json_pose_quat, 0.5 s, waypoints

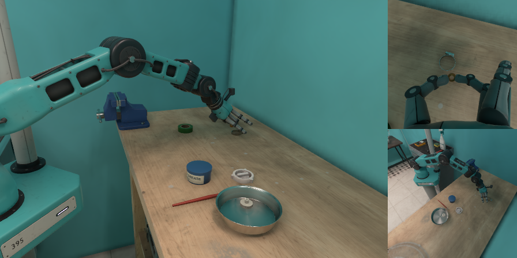R 388 707 55, 36 57 -74, 89 -45 9, 9, tips 0 -13 107, 19 81 113, 0 10 109, -19 77 116. Camera 654 -275 432, -37 85 -37, 91 41 3
{"arm": {"position": [0.388, 0.707, 0.055], "rotation": [0.152, -0.788, -0.500, -0.326], "gripper": 0.009, "thumb": [0.000, -0.013, 0.107], "index": [0.019, 0.081, 0.113], "middle": [0.000, 0.010, 0.109], "ring": [-0.019, 0.077, 0.116]}}

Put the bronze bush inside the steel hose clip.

{"arm": {"position": [0.385, 0.718, 0.049], "rotation": [0.155, -0.787, -0.502, -0.324], "gripper": 0.000, "thumb": [0.000, -0.012, 0.107], "index": [0.019, 0.082, 0.113], "middle": [0.000, 0.008, 0.108], "ring": [-0.019, 0.076, 0.116]}}
